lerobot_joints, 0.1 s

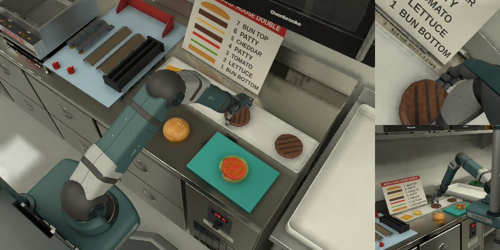R joints 8 55 91 -5 0, 707 -72 22, 4 0 -100, 99 -13 4, 94, tips 15 -14 122, 21 94 125, 4 96 125. Torso joints 735. Base. Camera -46 -446 1207, 42 35 -84, 61 -79 -3
{"j1.pos": 7.6, "j2.pos": 55.5, "j3.pos": 90.7, "j4.pos": -5.3, "j5.pos": 0.0, "grip.pos": 98, "thumb_x.pos": 14.7, "thumb_y.pos": -13.8, "thumb_z.pos": 122.4, "index_x.pos": 21.5, "index_y.pos": 94.0, "index_z.pos": 125.0, "middle_x.pos": 4.0, "middle_y.pos": 96.4, "middle_z.pos": 125.3, "t1.pos": 734.9, "forward.pos": 0.0, "left.pos": 0.0, "turn_left.pos": 0.0}

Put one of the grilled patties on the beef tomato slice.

{"j1.pos": 7.6, "j2.pos": 53.6, "j3.pos": 91.5, "j4.pos": -4.4, "j5.pos": 0.1, "grip.pos": 83, "thumb_x.pos": 14.7, "thumb_y.pos": -4.8, "thumb_z.pos": 125.1, "index_x.pos": 21.3, "index_y.pos": 87.7, "index_z.pos": 125.6, "middle_x.pos": 3.9, "middle_y.pos": 92.6, "middle_z.pos": 125.7, "t1.pos": 735.1, "forward.pos": -0.1, "left.pos": 0.0, "turn_left.pos": 0.0}
